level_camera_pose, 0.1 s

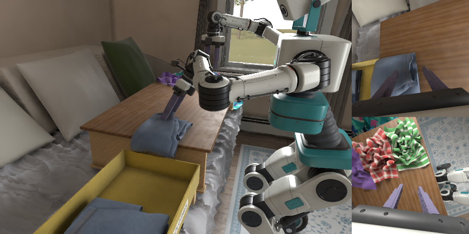R 204 271 1397, 0 100 0, 67 0 -75, 52. L -26 389 945, -46 89 -1, 31 18 93, 83. Base. Camera 1184, 1 39 92, 100 -2 0
R551568599500600500567500425052 L494597486454589499531518593083 B500500500

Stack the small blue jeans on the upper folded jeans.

L494599486454589499531517593083
